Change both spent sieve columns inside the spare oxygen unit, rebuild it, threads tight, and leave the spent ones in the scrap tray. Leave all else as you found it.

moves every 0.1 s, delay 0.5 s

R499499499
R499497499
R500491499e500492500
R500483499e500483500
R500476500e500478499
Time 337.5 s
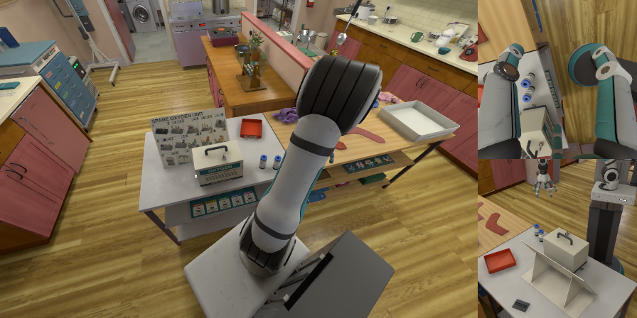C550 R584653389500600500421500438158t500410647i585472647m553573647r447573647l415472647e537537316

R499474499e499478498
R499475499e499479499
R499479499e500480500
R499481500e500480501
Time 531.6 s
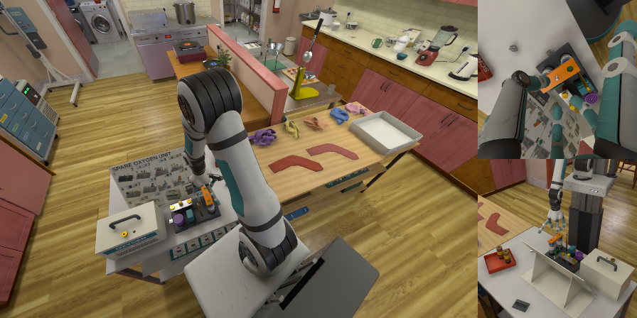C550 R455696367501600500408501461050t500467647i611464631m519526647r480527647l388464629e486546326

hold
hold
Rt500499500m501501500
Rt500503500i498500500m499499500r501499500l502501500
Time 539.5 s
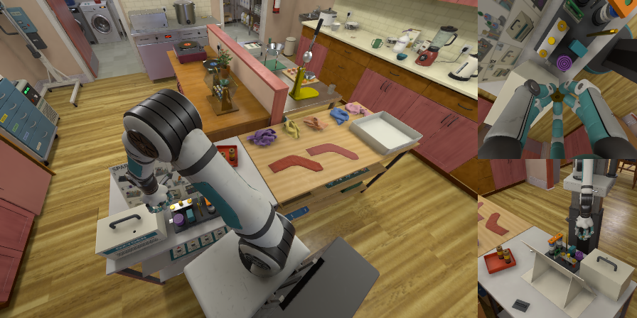C550 R414692343500600500514500401019t500484647i517495646m510515646r490515646l483495646e469549312

R544513525500492500500
R537512521501494500500
R528511515501497500500
R516510507m488480487r512481487l521510486
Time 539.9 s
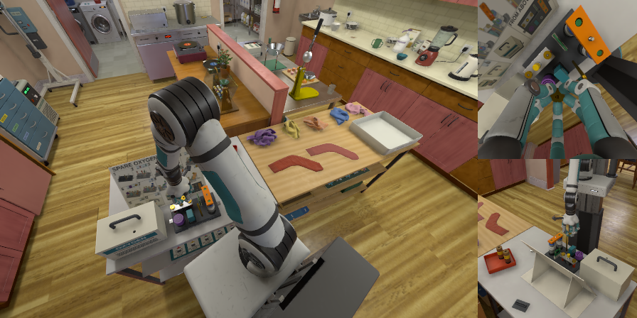C550 R435696355500600500528500404019t500484647i517495646m510515646r490515646l483495646e477547320

R505509502
R500506500
R500503499
hold
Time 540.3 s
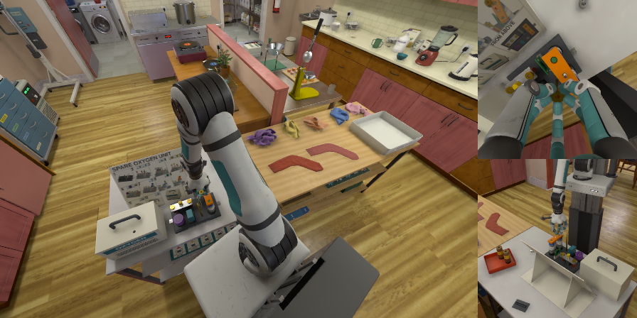C550 R453702366500600500539500408019t500484647i517495646m510515646r490515646l483495646e483549328

Rm486480486r511481487
R502499500
hold
R501500500
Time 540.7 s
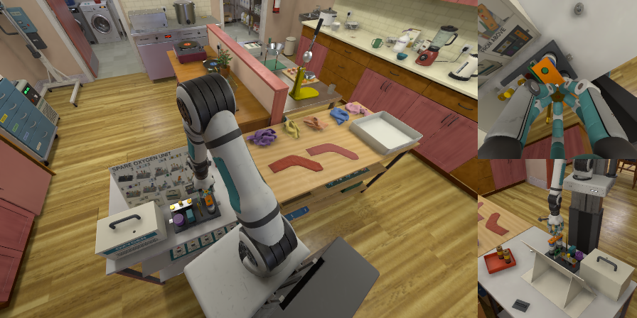C550 R456706368500600500540500408019t500484646i517495646m511515647r490516646l483495646e483551332

R500503500
R500507500
R500508500
R500508500i481508488m486481486r511480487l521508486
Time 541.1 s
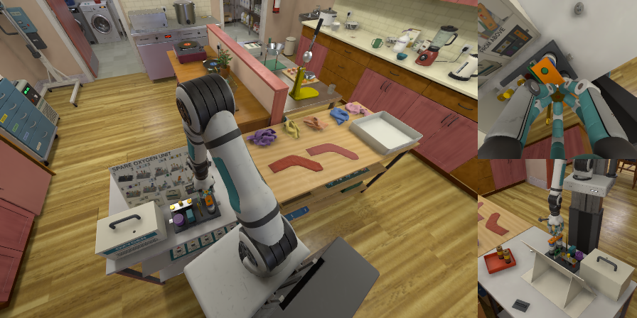C550 R456706368500600500540500408019t500484646i517495646m511515647r490516646l483495646e483551332

R501506500
R501503500500503500500
R501501500500522500500
R501501500500542500500
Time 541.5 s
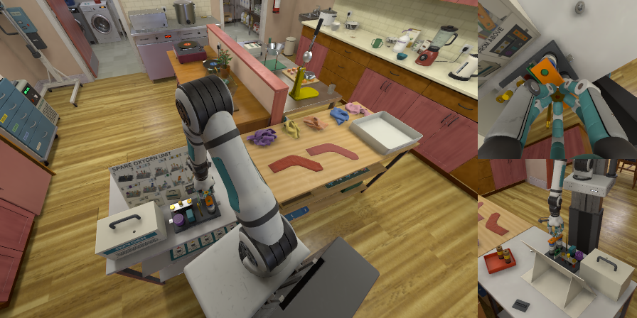C550 R456708368500600500540500408019t500484646i517495646m511515647r490516646l483495646e482553333

R501501500500551500500
R501501500500553500500
R501501500501553500500
R500500500501553500500
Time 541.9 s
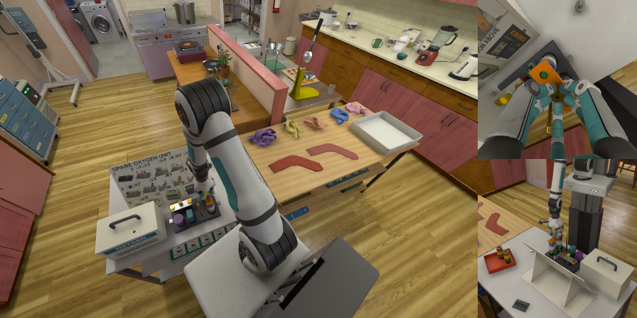C550 R456711368500600500534500406019t500484646i517496646m511515647r490516646l484495646e480555335

R500500500500553500500
R500501500500553501500
R500501500500553501500t500516490i480506488l520509486
R500500500500553500500
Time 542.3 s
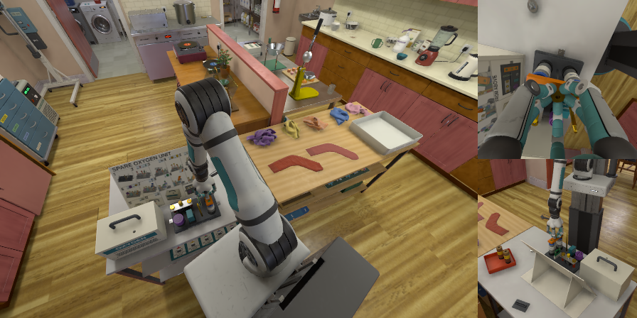C550 R456711368500600500460500408019t500484646i517496646m511515647r490516646l484495646e480555335

R500501500500553500500
R500501501501553500500
R500500501501553500500
R500500501500553500500
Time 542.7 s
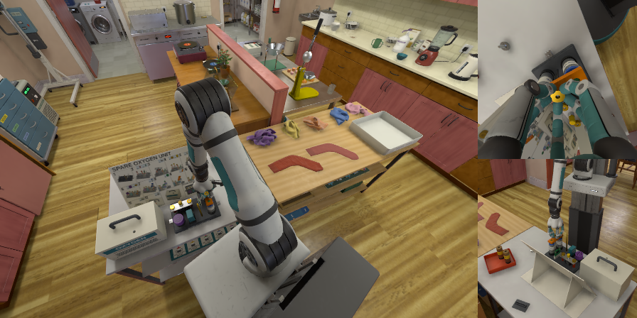C550 R456711368500600500407500464019t500484647i517496646m511515647r490515646l484495646e480555335

R500501501500553501500
R500501501501553501500
R500500501501553500500
R500500501500553500500
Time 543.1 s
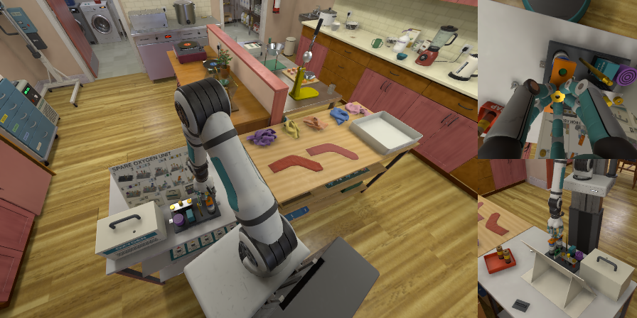C550 R456711368501600500409500541019t500483646i517496646m511514646r490515646l484495646e480555335

R501501501500553501500
R501501501500553501500i480505488r510481487
R501500501500553500500
R501500501500553500500
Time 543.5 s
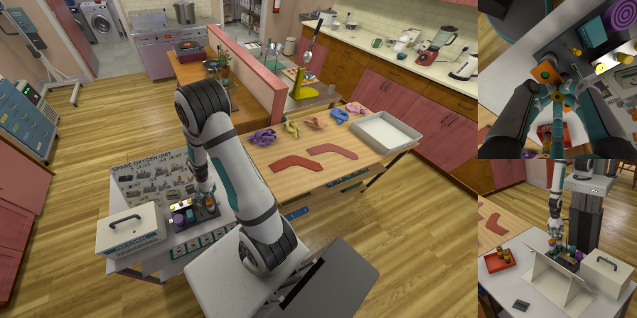C550 R456711368500600500466500594019t500483646i517495646m511514646r490515646l483495646e480555335

R501501501501553500500
R501501501501553500500
R501500501500553500500
R502500501500553500500
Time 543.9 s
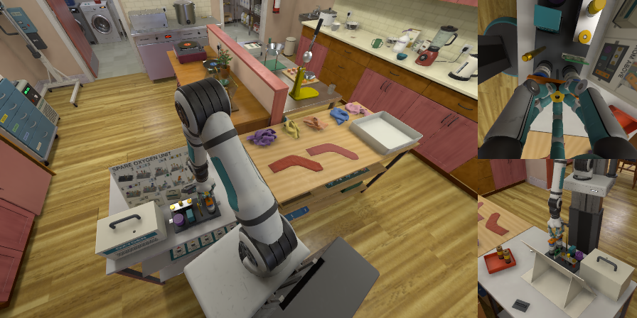C550 R456711368500600500543500590019t500483646i517495646m511514646r490515646l483495646e480555335

R502501500501553500500
R501500500501553500500
R501500500500553501500
R501499500500539501500
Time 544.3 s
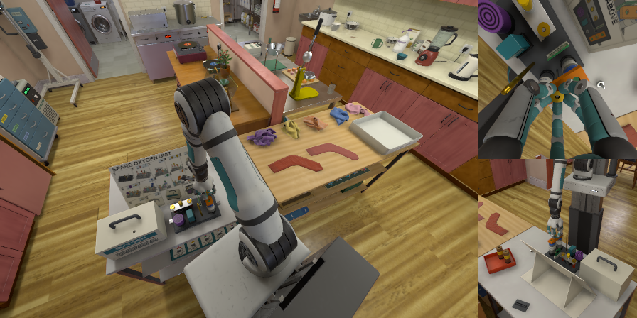C550 R456711368500600500595500532019t500483646i516495646m510514646r489515646l483495646e480555335

R501496500500517500500t500516491i481507488l521509486
R501496500500504500500
R501496500
hold
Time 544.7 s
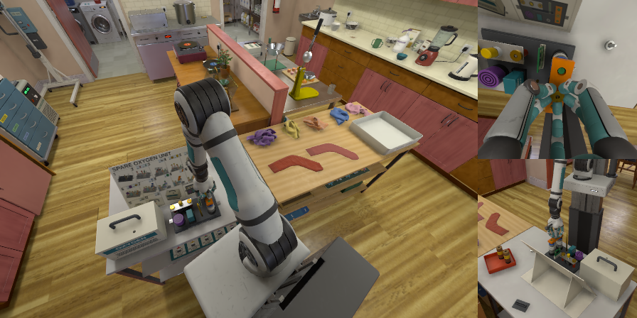C550 R456711368500600500589500455019t500484646i516495646m510515646r489515646l483495646e480555335

hold
R501497499t500512494i486505492m490486491r508486491l515507491
R502498499500499500500t500503499i496501498m497496498r502496498l505502498
R502498499500498500500t500499500i500499500m500501500r499500500l499500500
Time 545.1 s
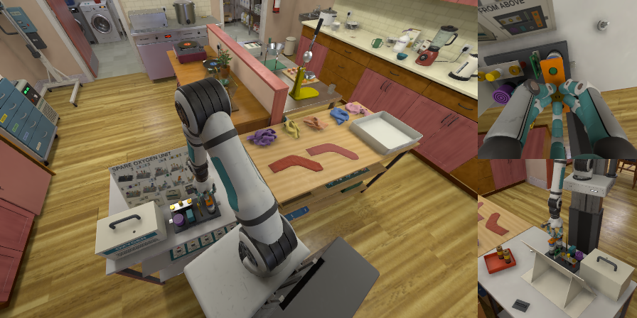C550 R456711368500600500575500434019t500483646i516495646m510515647r489515646l483495646e481555335

hold
R502497499500499500500t500500499i500500499m500500499r500500499l500500499
R502497499500495500500t500500499i501500499m501500499r500501499l500500499
R501497499500477500500t500498499i503500499m502502499r498503499l498500499
R501498499500458500500t500496499i504499500m502503500r498503500l496500499
R501499500500450500500i502499500
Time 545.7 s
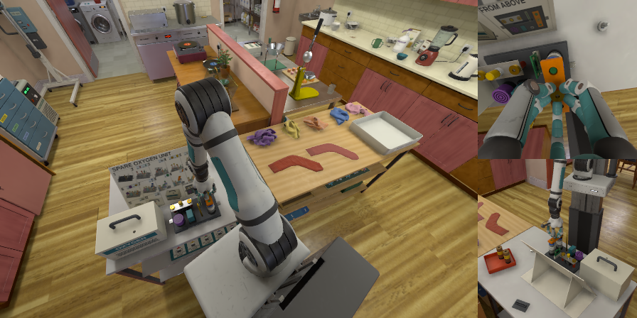C550 R456711368500600500576500435022t500482647i518495646m511516647r488516646l482494647e481555335

R501500500500448500500t500498500m501502500r500500501l498499500
R501500500500448500500i501499501m501501500r500500501l500499501
R502499500500448500500
R502499500500448500500
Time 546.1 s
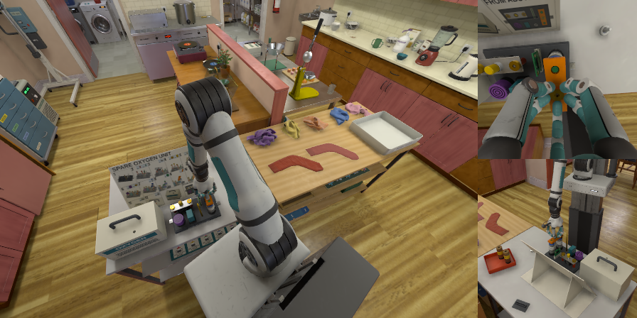C550 R456710368500600500585500448025t500480647i519494646m512517646r488517645l480493646e481554334

R501499500500448500500
R501499500499448500500
R501499500499448500500
R501499500500448500500
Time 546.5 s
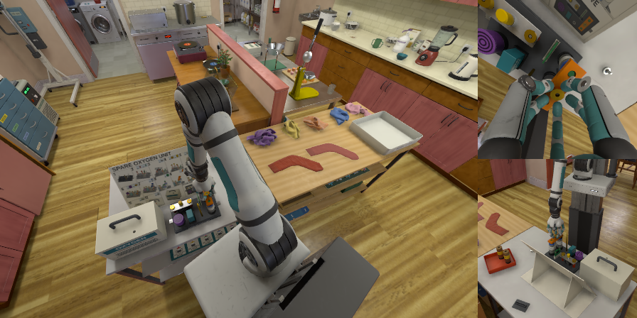C550 R456710368500600500598500522031t500477646i522493646m513519646r486519646l477493646e481554334

R501499499500448500500
R501499499500448500500
R501499500500448500500
R502499500500448500500
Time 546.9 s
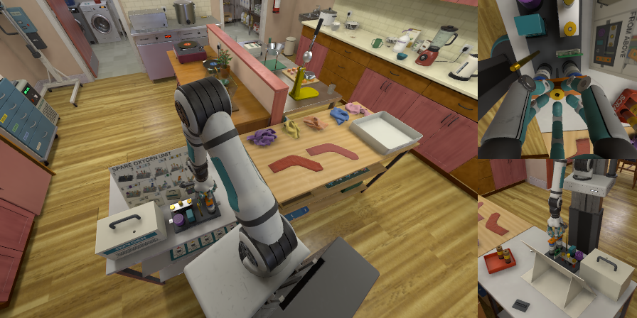C550 R456710368500600500553500585031t500477646i523493647m514519646r486519647l478492647e481554334

R502500500500448500500
R501500500500448500500
R501499499499448500500
R501499499499448500500
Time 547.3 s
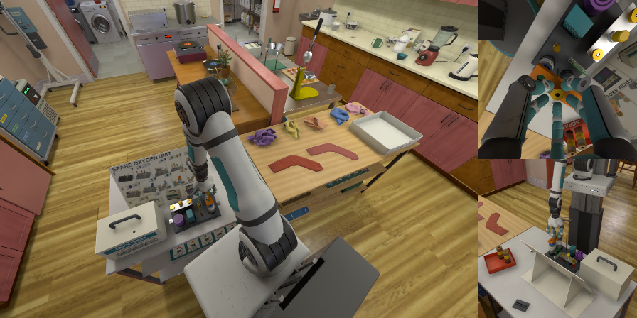C550 R456710368501600500477500597031t500477646i523493647m514519646r486519647l478492647e481554334

R501499500500448500500
R501499500500448500500
R501500500500448500500
R501500500500448500500
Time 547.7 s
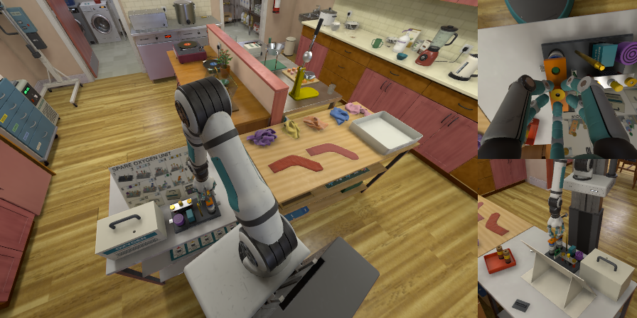C550 R456710368500600501415500552031t500477646i523493647m514519646r486519647l478492647e481554334

R501500499500448500500
R502500499500448500500
R502500500500448500500
R501500500500448500500
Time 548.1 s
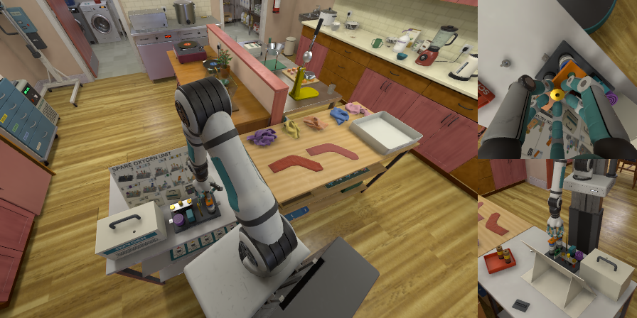C550 R456710368500600500403500476031t500477646i523493647m514519646r486519647l478492647e481554334

R501500500500448500500
R501500499500448500500t500499501i499500500
R502499499500461501500t500503501i496501500m498497500r502497500l504502500
R502499499500482501500t500504500i495502500m498496500r503496500l505502500
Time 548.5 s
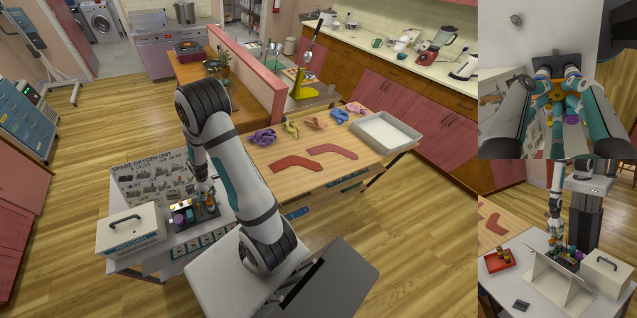C550 R456710368501600500449500414031t500477646i523493647m514519646r486519647l478492647e481554334

R501499500500495500500t500506500i495502500m497496500r503496500l505502500
Rt500506500i495502500m497496500r503496500
Rt500503500i499500500m497496500r500499500l500500499
Rt500504497i493502496m496495497r504494496l507502496
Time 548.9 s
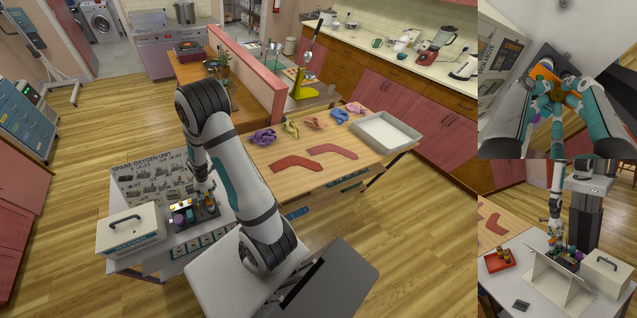C550 R456711368501600500525500403031t500476646i522493647m514519646r486519647l478492647e480555334

Rt500510493i484505490m492488491r509487491l516505491
R501500500500514500500t500516490i478507485m487482486r513481486l523507486
R501499500500535500500i478508486r513481486
R502499500500549500500
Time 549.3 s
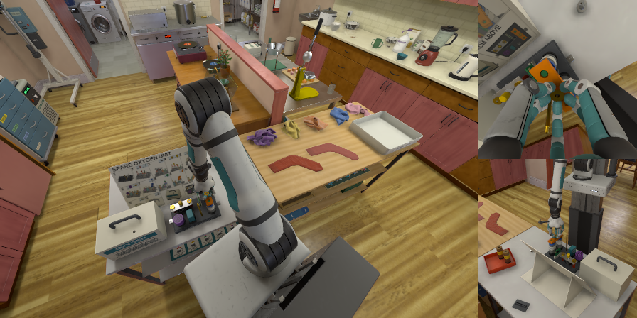C550 R456710368500600500541500409022t500481647i518494648m511516647r489516647l481494647e481554334

R502499500500552500500m488482487l521508487
R501499499500552500500
R501499499500553500500
R501499500500553500500
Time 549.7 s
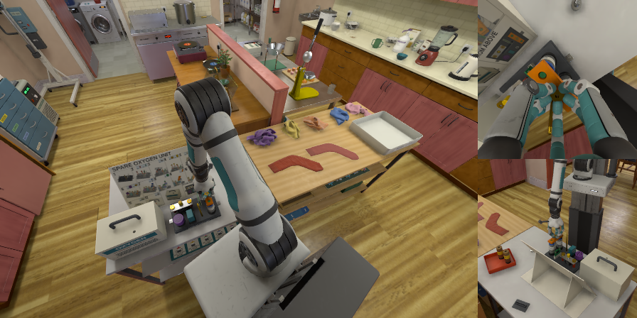C550 R456711368500600500526500403019t500483646i516494646m510515646r490515646l483494646e481555335

R501499500501552500500
R501499500501552500500
R501499500500553501500
R501499500500553501500
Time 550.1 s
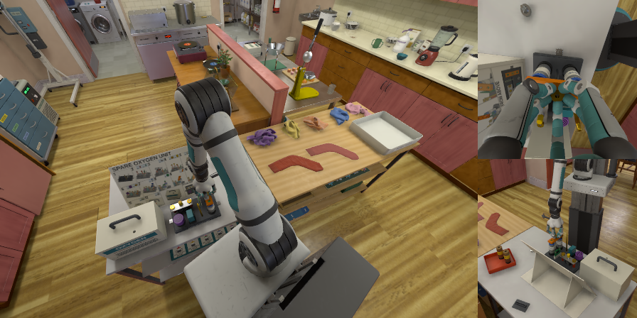C550 R456711368500600500450500413019t500483646i516494646m510514646r490515646l483494646e481555335

R501499500500552500500
R501499500500552500500i479509486m487482486r511480486
R501499500500553500500
R501499500500553500500
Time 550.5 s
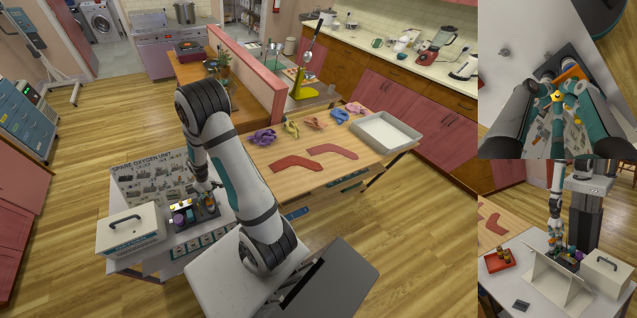C550 R456711368500600500403500475019t500483646i516494646m511514646r490515646l483494646e480555335

R501499500500552500500
R502499500500552500500
R502499500500553500500
R502499500501553500500
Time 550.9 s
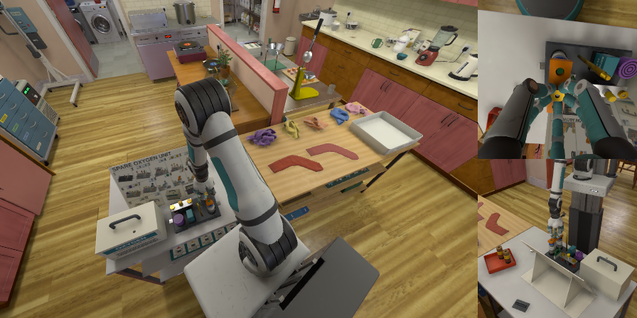C550 R456711368500600500414500552019t500483646i516494646m510514646r490515646l483494646e480555335

R502499500501552500500
R502499500500552501500i479510487r511481487
R502499500500553501500
R502499500500553500500
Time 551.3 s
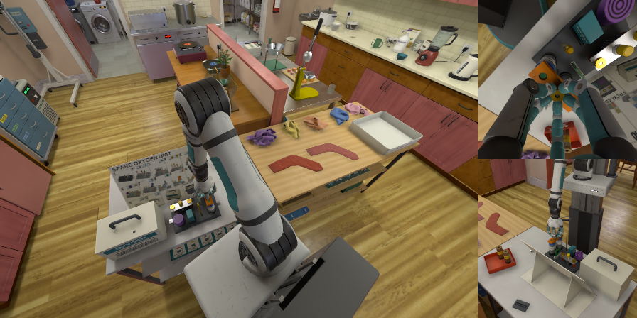C550 R456711368501600500477500597019t500483646i516494646m510514646r490515646l483494646e480555335

R502499500500552500500
R502499500500552500500
R502499500500553500500
R502499500500553500500
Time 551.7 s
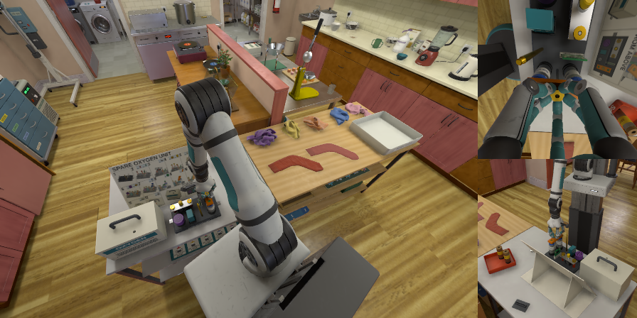C550 R456711368500600500554500584019t500483646i517494646m510514646r490514646l483494646e481555335

R502499499501552500500
R502499499501552500500
R502499499500546500500t500510495i486507492m492488492r508487492l514506492
R502499500500526500500t500502499i496502498m498497498r502497498l503501498
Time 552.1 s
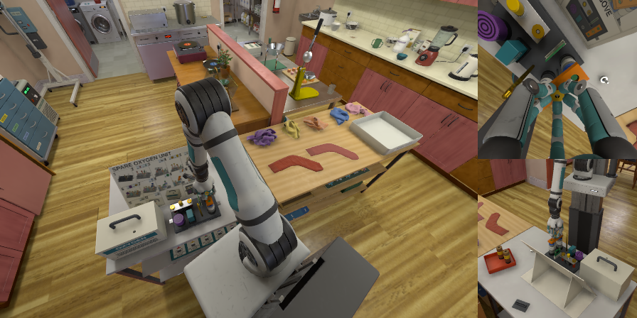C550 R456711368500600500598500521019t500483646i516495646m510514646r490514646l483494646e481555335

R501499500500507500500t500499500i500500499m500501500r500501500l499500500
Ri501500500
R501498499500498500500m500500499r500500499
R501497499500498500500t500499500i501500500l500500499
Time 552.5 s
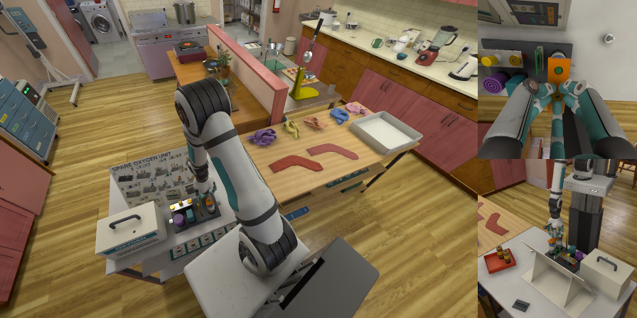C550 R456711368500600500584500446019t500483646i516495647m510515646r489514646l483494646e481555335

R502497500500492500500t500497499i503499499m502502499r498502499l497499499
R502498500500473500500t500497499m502503500
R501499500500456500500m502502500r498502500l498499500
R501499500500449500500i502499501m501501501l498500501
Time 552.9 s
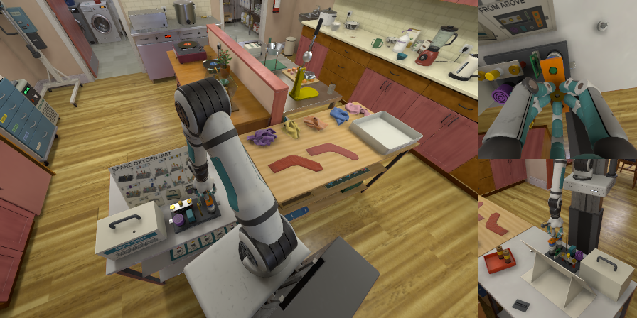C550 R456711368500600500576500435023t500481646i518494647m511516646r489516647l481493647e480555335

R501499500500448500500t500499501m501500501r499501501
R501499500500448500500
R501499499500448500500i501500500m501500500
R501499499499448500500
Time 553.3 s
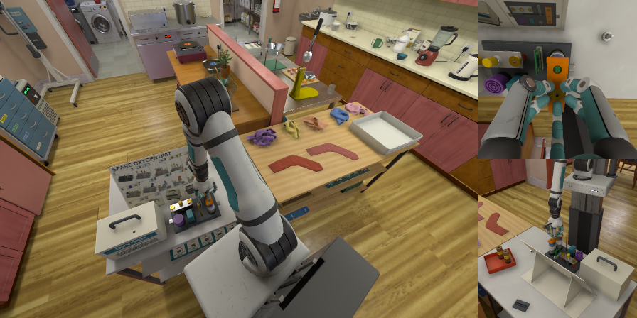C550 R456710368500600500591500459028t500478646i521493646m512518646r487518645l479493646e481554334

R501499500499448500500
R501499500500448500500
R502500500500448500500
R502500500500448500500
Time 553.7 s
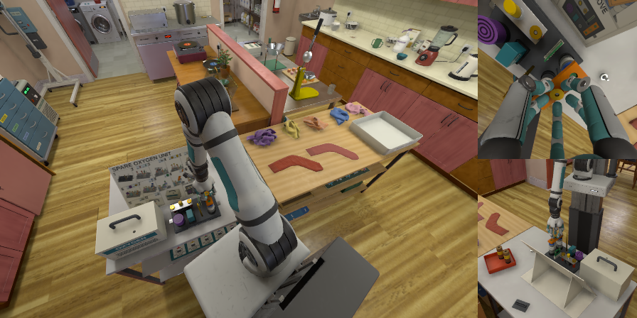C550 R456710368500600501594499535031t500477646i522492647m514519647r486519646l477493647e481554334

R501499500500448500500
R501499500500448500500
R501499499500448500500
R501499499499448500500
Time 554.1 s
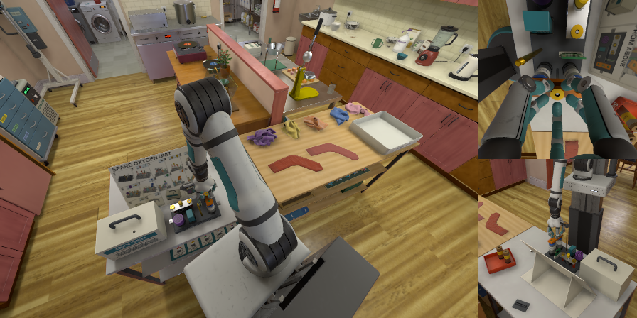C550 R456710367501600500541500591031t500476647i523493647m514519646r486519646l477493647e481554334

R501499500499448500500
R501499500500448500500
R501499500500448500500
R501499500500448500500
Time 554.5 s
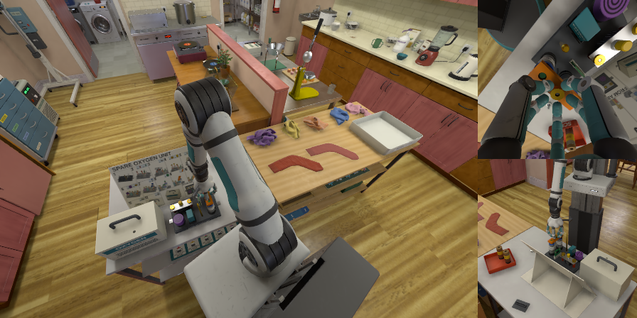C550 R456710368500600501464500593031t500476647i523493647m514519646r486519646l477493647e481554334

R502500500500448500500
R502500499500448500500
R501500499500448500500
R501500500500447500500
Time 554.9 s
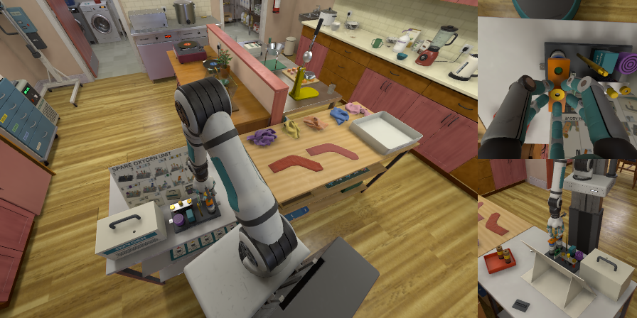C550 R456710368500600500408500540031t500476647i523493647m514519646r486519646l477493647e481554334

R501500500500447500500
R501500500500448500500
R501500499500448500500
R502500499500448500500
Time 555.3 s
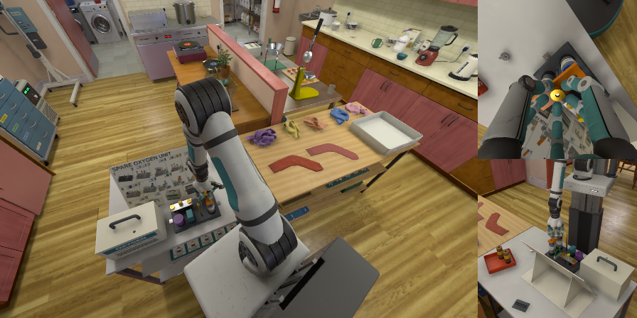C550 R456710368500600500407500463031t500476647i523493647m514519646r486519646l477493647e481554334

R502500500500448500500
R501499500500450500500t500501500i499500500r501500500l501500500
R501499500500466500500t500504500i495502500m497497500r503497500l505501500
R501499499500485500500t500505500r503496500
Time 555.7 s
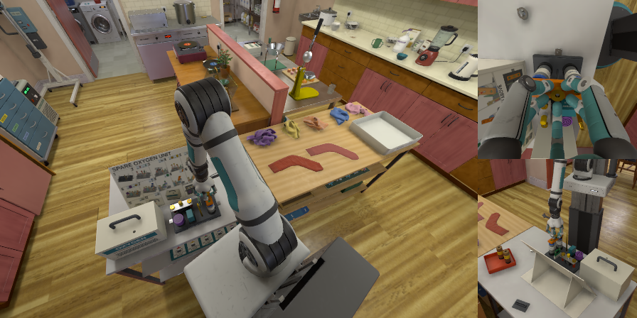C550 R456711368500600500462500408031t500476647i523493647m514519646r486519646l477493647e480555335

Rt500505500i494502500m497496500r503496500l505502500
Rt500505500i494502500m497496500r503496500l505502500
Rt500501499i498500499m500499499r500499499l502501499
Rt500506497i491503495m495493496r505493496l509503495
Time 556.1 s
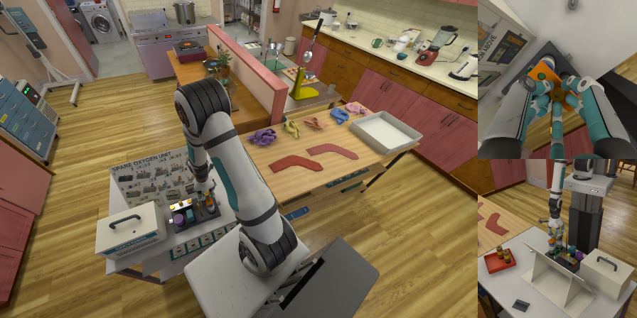C550 R456711368500600500534500406030t500477647i522493647m514519646r486519647l478493647e480555335

R502500500500502500500t500512493i483505489m490486490r510486490l517505489
R502500500500518500500t500516490i477508485m487482486r514481486l523507485
R501499500500539500500i478507486
R501499500500550501500t500515491i479508486m488483487
R502499500500552501500t500515492m488483488r512482487l522505486
